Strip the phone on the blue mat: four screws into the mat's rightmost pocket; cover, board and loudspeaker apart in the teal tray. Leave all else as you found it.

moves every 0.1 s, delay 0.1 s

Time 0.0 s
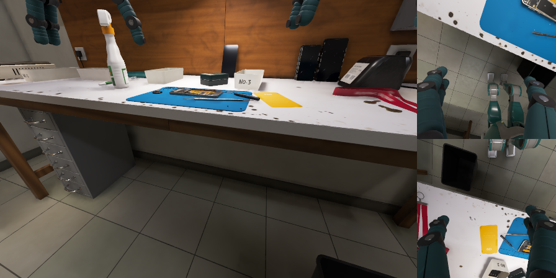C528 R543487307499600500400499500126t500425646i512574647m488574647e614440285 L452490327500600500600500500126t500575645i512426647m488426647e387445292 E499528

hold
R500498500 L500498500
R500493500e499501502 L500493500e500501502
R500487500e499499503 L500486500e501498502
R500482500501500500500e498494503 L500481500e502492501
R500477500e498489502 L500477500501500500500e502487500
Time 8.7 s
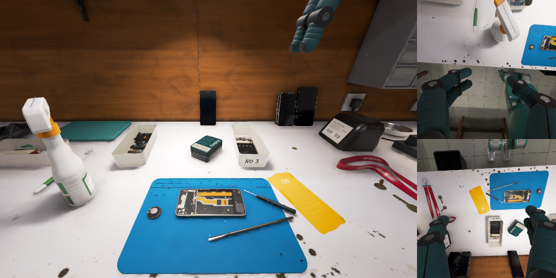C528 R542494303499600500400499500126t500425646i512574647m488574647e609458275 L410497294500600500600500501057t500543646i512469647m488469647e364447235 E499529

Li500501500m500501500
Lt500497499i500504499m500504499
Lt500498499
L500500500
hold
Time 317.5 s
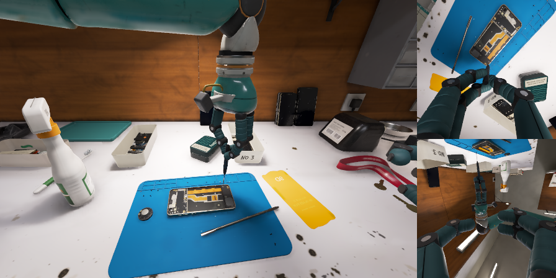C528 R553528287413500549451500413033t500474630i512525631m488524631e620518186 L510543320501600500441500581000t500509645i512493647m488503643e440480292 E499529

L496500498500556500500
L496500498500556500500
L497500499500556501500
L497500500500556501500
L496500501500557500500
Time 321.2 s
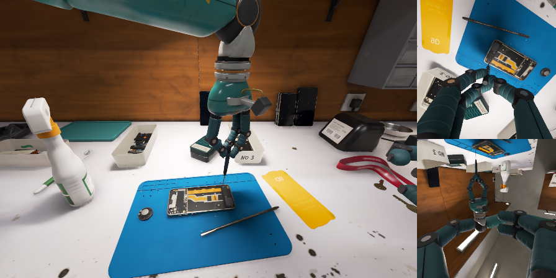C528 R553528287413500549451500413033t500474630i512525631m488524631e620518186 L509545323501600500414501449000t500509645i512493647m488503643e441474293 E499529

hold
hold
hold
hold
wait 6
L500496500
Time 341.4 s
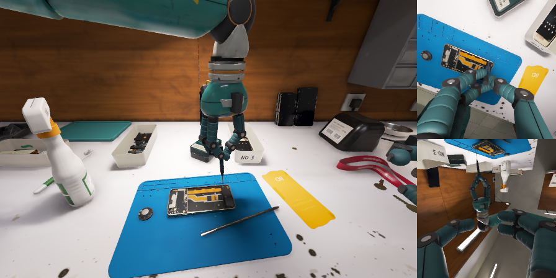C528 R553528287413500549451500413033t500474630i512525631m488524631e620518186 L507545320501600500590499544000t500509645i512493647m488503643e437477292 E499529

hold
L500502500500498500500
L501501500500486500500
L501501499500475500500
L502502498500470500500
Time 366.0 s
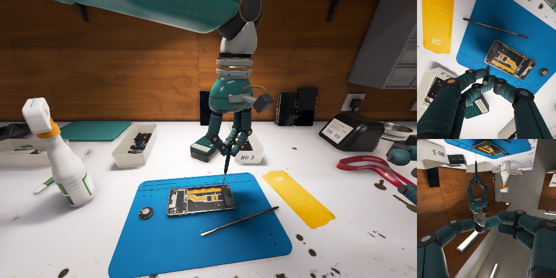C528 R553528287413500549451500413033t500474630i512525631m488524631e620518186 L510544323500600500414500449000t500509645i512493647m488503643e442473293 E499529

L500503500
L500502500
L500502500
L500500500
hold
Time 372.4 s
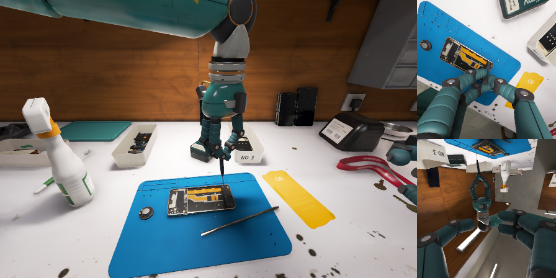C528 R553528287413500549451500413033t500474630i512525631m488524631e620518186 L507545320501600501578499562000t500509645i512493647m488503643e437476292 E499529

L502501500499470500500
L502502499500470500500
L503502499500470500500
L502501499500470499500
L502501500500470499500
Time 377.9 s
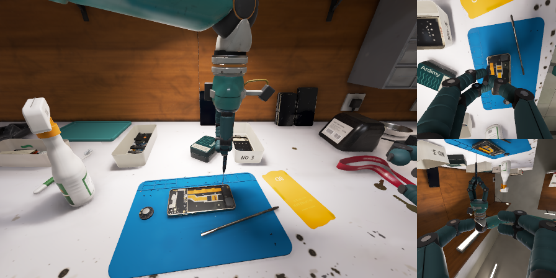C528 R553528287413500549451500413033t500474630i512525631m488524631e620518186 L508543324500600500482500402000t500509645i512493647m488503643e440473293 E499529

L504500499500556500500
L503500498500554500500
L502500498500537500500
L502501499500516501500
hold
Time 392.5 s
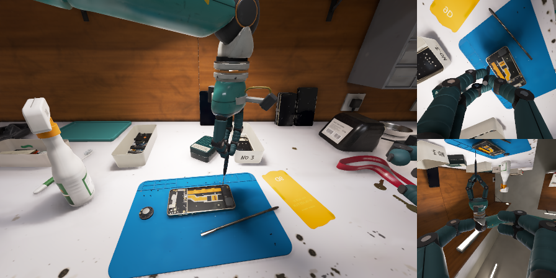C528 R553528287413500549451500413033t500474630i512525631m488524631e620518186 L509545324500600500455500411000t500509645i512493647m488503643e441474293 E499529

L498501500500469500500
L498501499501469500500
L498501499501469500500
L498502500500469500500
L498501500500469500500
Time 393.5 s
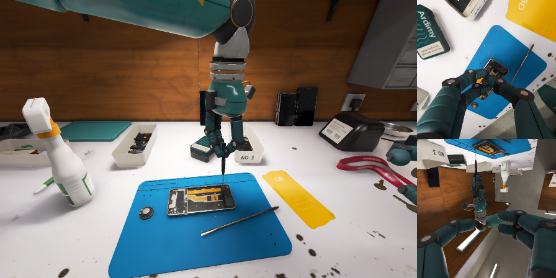C528 R553528287413500549451500413033t500474630i512525631m488524631e620518186 L507545323500600500565501424000t500509645i512493647m488503643e439475293 E499529

L498502498500469499500
L499501498500469499500
L500501498500469500500
L500501498500469500500
L500502498500469500500
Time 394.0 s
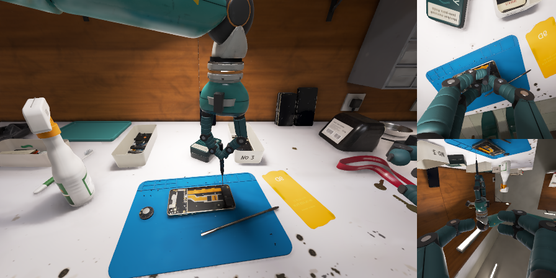C528 R553528287413500549451500413033t500474630i512525631m488524631e620518186 L506545322500600501596500473000t500509645i512493647m488503643e438475293 E499529

L500501498500469500500
L501501497500469500500
L501502498500469500500
L501501498500469500500
L501501498500469500500
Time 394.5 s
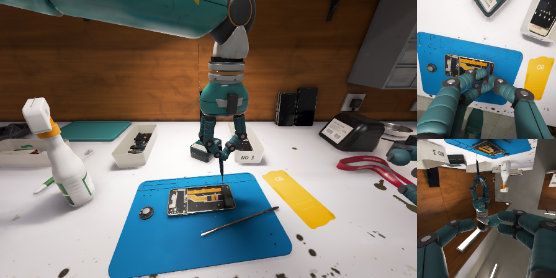C528 R553528287413500549451500413033t500474630i512525631m488524631e620518186 L506545321500600501595500530000t500509645i512493647m488503643e438476292 E499529

L501502498500475500500
L501502499500488500500
L501501499500497500500
hold
hold
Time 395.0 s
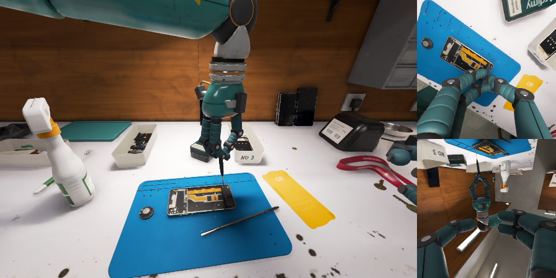C528 R553528287413500549451500413033t500474630i512525631m488524631e620518186 L507545321499600501579500561000t500509645i512493647m488503643e438477292 E499529

hold
L500502500500497500500
L500501500500490500500
L501501499500484500500
L501502499500482500500
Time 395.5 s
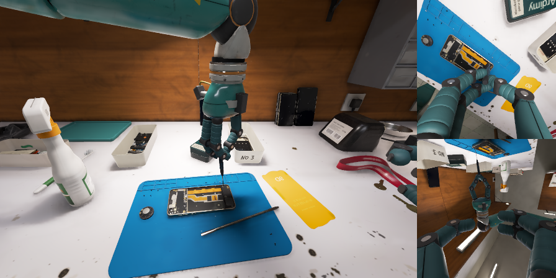C528 R553528287413500549451500413033t500474630i512525631m488524631e620518186 L507545321499600501575500567000t500509645i512493647m488503643e438477292 E499529

L502501499500482500500
L502501499500482500500
L501502499500482500500
L501501499500482500500
L501501500500482500500
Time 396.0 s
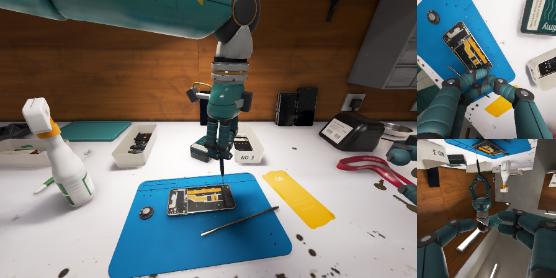C528 R553528287413500549451500413033t500474630i512525631m488524631e620518186 L507545320499600501548500588000t500509645i512493647m488503643e438477292 E499529

L502502500500482500500
L501501500500482500500
L501501500500482500500
L501501501500482500500
L501501501500482500500
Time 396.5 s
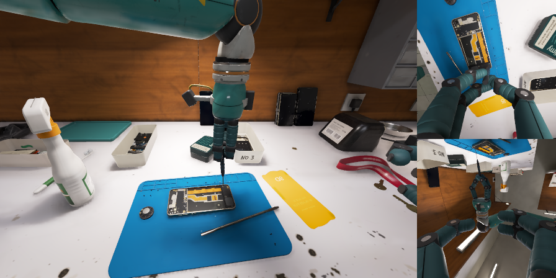C528 R553528287413500549451500413033t500474630i512525631m488524631e620518186 L508545320499600500515500599000t500509645i512493647m488503643e439478292 E499529

L501501500501482500500
L502501499501482500500
L502501500500482500500
L500501501500482499500
L500501501500482499500
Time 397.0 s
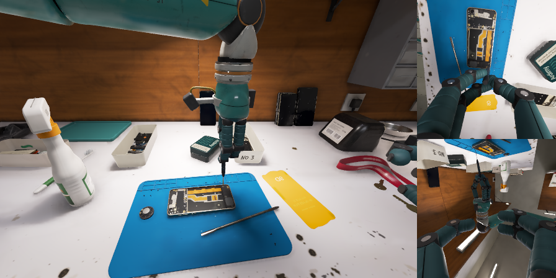C528 R553528287413500549451500413033t500474630i512525631m488524631e620518186 L509545320499600501481499598000t500509645i512493647m488503643e440479292 E499529

L501501501500482500500
L502501500500482500500
L502501501500482500500
L501501501500482500500
L501501501500482500500
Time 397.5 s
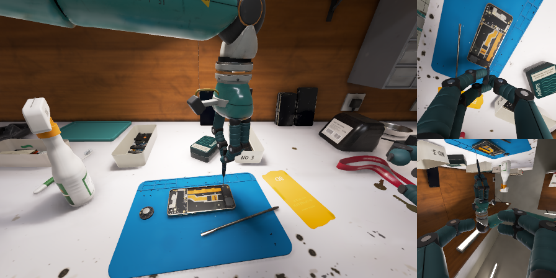C528 R553528287413500549451500413033t500474630i512525631m488524631e620518186 L509545320499600500449499586000t500509645i512493647m488503643e440479292 E499529

L501501501500482500500
L501502502500482500500
L501502501501482500500
L500501501501482500500
L500501501500482500500
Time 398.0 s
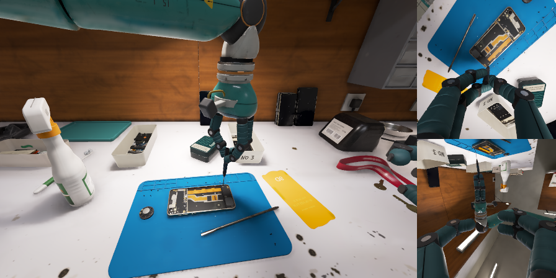C528 R553528287413500549451500413033t500474630i512525631m488524631e620518186 L510545321499600500423499564000t500509645i512493647m488503643e441480292 E499529

L499501501500482499500
L500502502500482499500
L500501502500482500500
L500501501500482500500
L500501502500481500500
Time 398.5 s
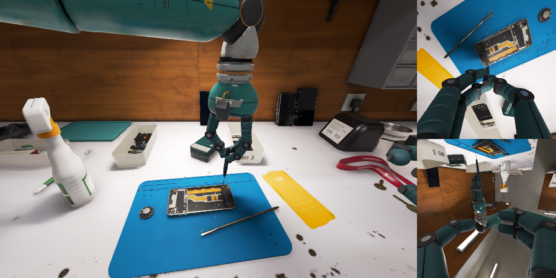C528 R553528287413500549451500413033t500474630i512525631m488524631e620518186 L510545321499600500406499535000t500509645i512493647m488503643e441481292 E499529

L500501502500481500500
L500501501501482500500
L500501501501482500500
L500501502500482500500
L500501501500486500500
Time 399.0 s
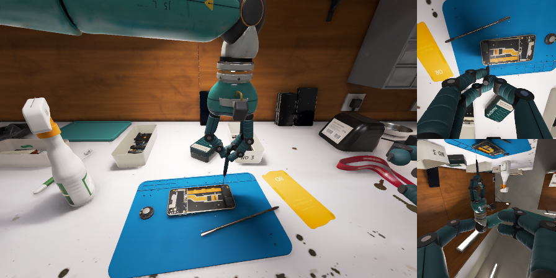C528 R553528287413500549451500413033t500474630i512525631m488524631e620518186 L510545322499600501400499500000t500509645i512493647m488503643e441482291 E499529

L500501501500493500500
hold
L500501500
hold
hold
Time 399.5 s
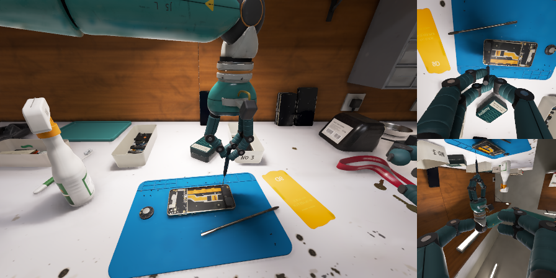C528 R553528287413500549451500413033t500474630i512525631m488524631e620518186 L510545322499600500401499487000t500509645i512493647m488503643e442482291 E499529

hold
hold
hold
hold
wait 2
L500497500
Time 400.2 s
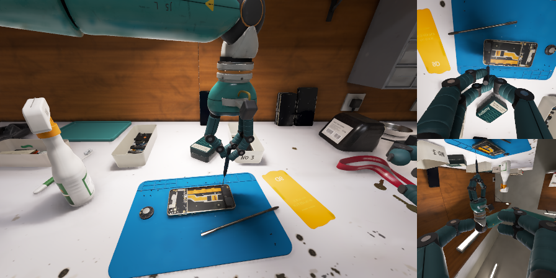C528 R553528287413500549451500413033t500474630i512525631m488524631e620518186 L510545322499600500401499487000t500509645i512493647m488503643e442482291 E499529

L500493500
L500493500
hold
hold
hold
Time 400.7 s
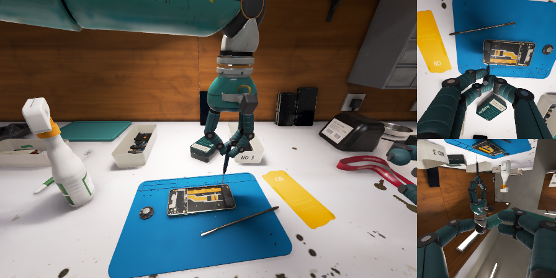C528 R553528287413500549451500413033t500474630i512525631m488524631e620518186 L510543322499600500401499487000t500509645i512493647m488503643e441481292 E499529

L500497501
L500495500500504500500
L501497496500523500500
L502500492500544500500
L501500491500554500500
L500500491499556500500
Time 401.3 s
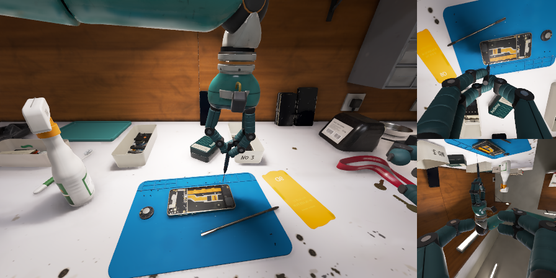C528 R553528287413500549451500413033t500474630i512525631m488524631e620518186 L510542321500600501402499521000t500509645i512493647m488503643e441480292 E499529

L499500491499556500500
L499500491500556500500
L499500492500556500500
L499500494499556501500
L498500495499556501500
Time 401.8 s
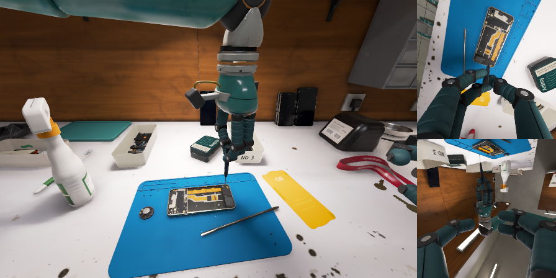C528 R553528287413500549451500413033t500474630i512525631m488524631e620518186 L510541316500600501469499595000t500509645i512493647m488503643e438478292 E499529

L497500495500556500500
L497500495500557500500
L498500497499557500500
L498500498499556500500
L499500498500556500500
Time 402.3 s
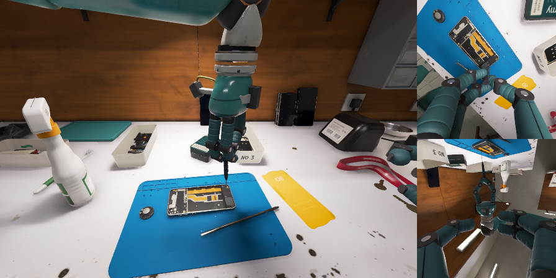C528 R553528287413500549451500413033t500474630i512525631m488524631e620518186 L509541313500600500568500574000t500509645i512493647m488503643e437475292 E499529

L500500499500556500500
L500500499500556500500
L501500499500556500500
L502500499500556500500
L503500499500556500500
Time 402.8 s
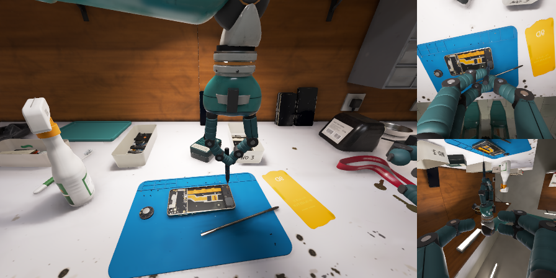C528 R553528287413500549451500413033t500474630i512525631m488524631e620518186 L508541313500600500598500478000t500509645i512493647m488503643e436474293 E499529

L504500499500557500500
L505500498500557501500
L506500498500556501500
L505500497500556500500
L506500497499556500500
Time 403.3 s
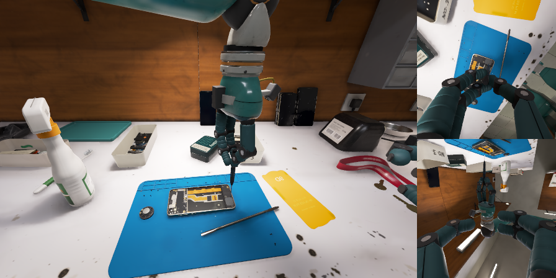C528 R553528287413500549451500413033t500474630i512525631m488524631e620518186 L511541312499600500529500404000t500509645i512493647m488503643e439472293 E499529

L506500495500556500500
L506500494500556500500
L504500495500556500500
L503500498499553500500
L502503499499533500500
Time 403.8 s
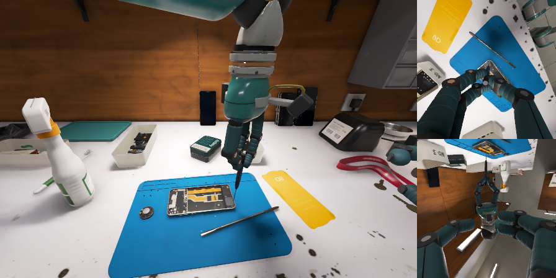C528 R553528287413500549451500413033t500474630i512525631m488524631e620518186 L514541309500600501432500427000t500509645i512493647m488503643e441471293 E499529

L501505499500512500500
L500504500
L500501500
hold
hold
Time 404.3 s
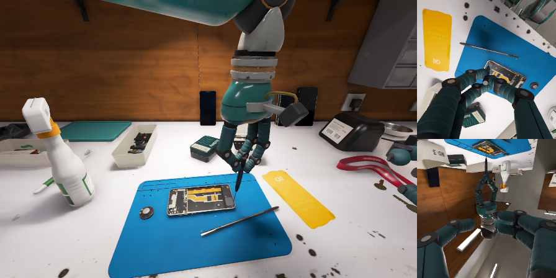C528 R553528287413500549451500413033t500474630i512525631m488524631e620518186 L514543309500600500413500450000t500509645i512493647m488503643e441472293 E499529

hold
L499501500
L499503499
L499503499
L499503499
L499503500
L500503500
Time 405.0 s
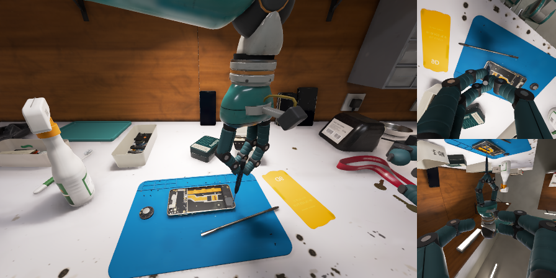C528 R553528287413500549451500413033t500474630i512525631m488524631e620518186 L514544309500600500413500450000t500509645i512493647m488503643e441472293 E499529

L500502500
L500502500
L500502500
L500502500
L500500500
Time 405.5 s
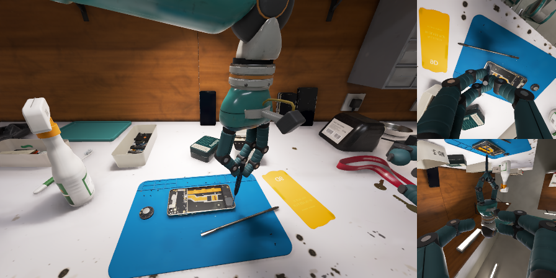C528 R553528287413500549451500413033t500474630i512525631m488524631e620518186 L514545309500600500413500450000t500509645i512493647m488503643e441473293 E499529

hold
hold
hold
hold
hold
